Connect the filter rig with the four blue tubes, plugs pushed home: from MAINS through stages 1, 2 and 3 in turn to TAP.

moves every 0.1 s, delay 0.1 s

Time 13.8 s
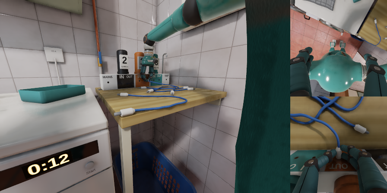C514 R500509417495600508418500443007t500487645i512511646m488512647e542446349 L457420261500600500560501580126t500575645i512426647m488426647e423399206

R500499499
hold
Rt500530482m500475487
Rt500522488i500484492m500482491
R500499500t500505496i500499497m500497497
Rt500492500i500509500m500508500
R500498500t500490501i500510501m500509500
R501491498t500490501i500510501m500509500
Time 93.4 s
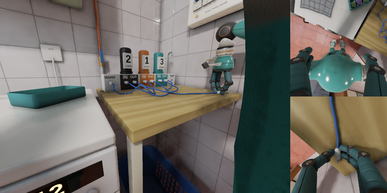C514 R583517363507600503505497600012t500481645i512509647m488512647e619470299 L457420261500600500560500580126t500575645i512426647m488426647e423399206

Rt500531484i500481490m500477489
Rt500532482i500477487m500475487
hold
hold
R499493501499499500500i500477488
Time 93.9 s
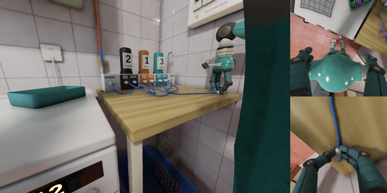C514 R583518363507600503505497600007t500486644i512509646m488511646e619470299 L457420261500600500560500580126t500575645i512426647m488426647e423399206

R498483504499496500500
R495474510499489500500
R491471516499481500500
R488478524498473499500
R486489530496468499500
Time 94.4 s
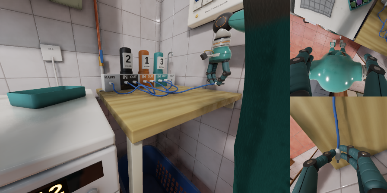C514 R580507368506600503483498599007t500486644i512509646m488511646e617466304 L457420261500600500560501580126t500575645i512426647m488426647e423399206

R484494532496465498500
R484494532497464498500e479486531
R484494532498464497500e478485529
R484495531498464496500e477487527
R484495531498464496500e477489524
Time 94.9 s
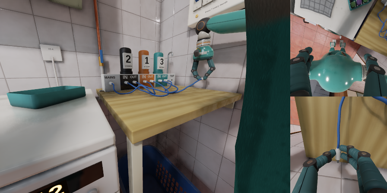C514 R570503387511599501423508563007t500486644i512509646m488511646e604458324 L457420261499600500560500580126t500575645i512426647m488426647e423399206

R485495532499464497500e476491524
R485497532499464497500e476489521
R485501532500464496500
R486505533500464496500
R486506533500464497500
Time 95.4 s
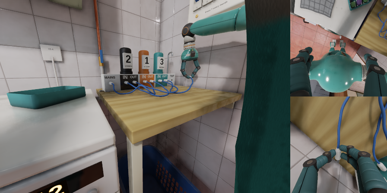C514 R563502403515599507401514508007t500486644i512509646m488511646e593454333 L457420261500600500560501580126t500575645i512426647m488426647e423399206

R486507533501464497500
R487507532502465497500
R488507530502469498500
R489507526502474498500
R491507520501485499500
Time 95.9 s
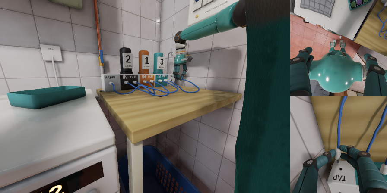C514 R555506420512598517416519450007t500486644i512509646m488511646e580450341 L457420261499600500560501580126t500575645i512426647m488426647e423399206

R493508514501494500500
R496505507
hold
hold
R500500500
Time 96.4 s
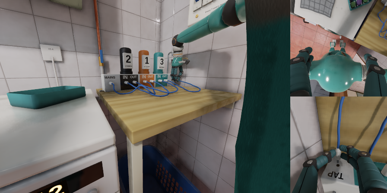C514 R553509425511597520421521442007t500486644i512509646m488511646e573449344 L457420261500600500560501580126t500575645i512426647m488426647e423399206

hold
R499500501
R498500503500499500500
R497500505500498499500
R496500505
R497499505
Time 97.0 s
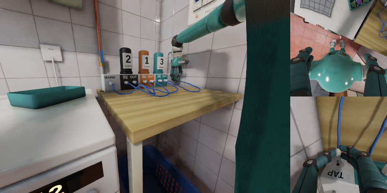C514 R552509426511597520422521441007t500486644i512509646m488511646e571448344 L457420261500600500560501580126t500575645i512426647m488426647e423399206

R497499505
R497500505
R497500505
R497500505
hold
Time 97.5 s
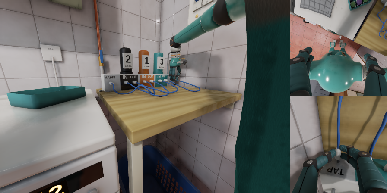C514 R550509429511597519422521441007t500486644i512509646m488511646e566447346 L457420261500600500560501580126t500575645i512426647m488426647e423399206

hold
R498499501
hold
hold
hold
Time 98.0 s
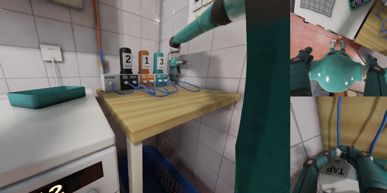C514 R550509429512597519422521441007t500486644i512509646m488511646e565447346 L457420261500600500560501580126t500575645i512426647m488426647e423399206

R496500505
R494499508
R494499509
R494499509
R493499509
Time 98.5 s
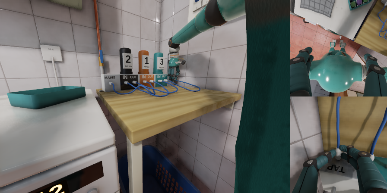C514 R549509431512598518422521440007t500486644i512509646m488511647e560447348 L457420261499600500560500580126t500575645i512426647m488426647e423399206

R493499508
R495499506
hold
R497499503
R498499501
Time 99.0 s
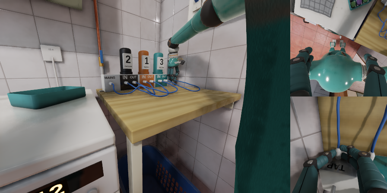C514 R548509432512598518422521440007t500487644i512510646m488512647e557448348 L457420261499600500560500580126t500575645i512426647m488426647e423399206

R499500499
R500500498
hold
hold
hold
R499499500t500525485i500480489m500478488
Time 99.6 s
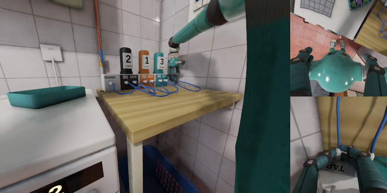C514 R549509431511597520422521441007t500486644i512510646m488511647e561447347 L457420261500600500560501580126t500575645i512426647m488426647e423399206

Rt500509494i500495496m500493495
Rt500490500i500514500m500512499
R500498500t500483502i500520501m500519500
R501491498t500481502i500521501m500520501
R502484494t500489502i500511501m500511501
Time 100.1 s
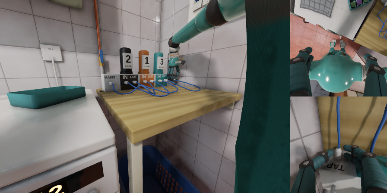C514 R549507431511597520422521440038t500472645i512527646m488527646e562447347 L457420261500600500560501580126t500575645i512426647m488426647e423399206

R503477487499500501500t500497500
R503473478498501503500
R500477465497502505500
R497482453496503507500
R495485449496504508500
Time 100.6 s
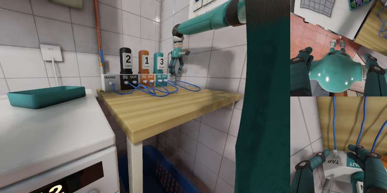C514 R549495416505599516420514442045t500469645i512531647m488531647e581452341 L457420261500600500560500580126t500575645i512426647m488426647e423399206

R495486449497504508500
R496487455497503507500
R497490462497502506500e520511486
R497493472497502504500e513502490
R498496482497501503500e509497492
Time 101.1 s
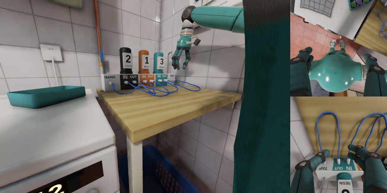C514 R548488395495599514416503446045t500469645i512531647m488531647e593461334 L457420261500600500560501580126t500575645i512426647m488426647e423399206

R498498491
hold
hold
hold
hold
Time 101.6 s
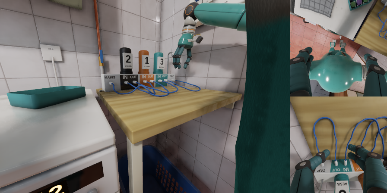C514 R547488391493599512416500446045t500469645i512531647m488531647e596461332 L457420261500600500560501580126t500575645i512426647m488426647e423399206

hold
hold
hold
hold
hold
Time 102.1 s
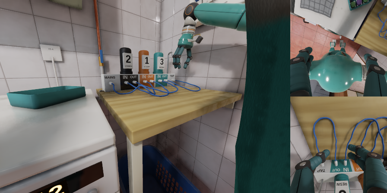C514 R547488391493599512416500446045t500469645i512531647m488531647e596461332 L457420261500600500560501580126t500575645i512426647m488426647e423399206

done
